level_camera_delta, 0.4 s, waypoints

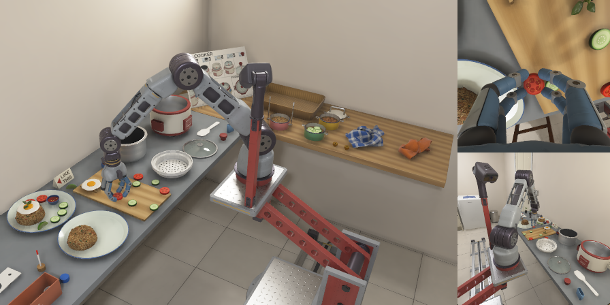R -402 1117 1380, 1 100 -1, 74 0 67, 14, tips 18 -15 146, 18 15 146, -18 21 146, -18 -20 146. Base. Camera 1183, 2 55 84, 100 -4 0

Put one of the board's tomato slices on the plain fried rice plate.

R413505416500483501498t500501500i500499500m500494498r500506498
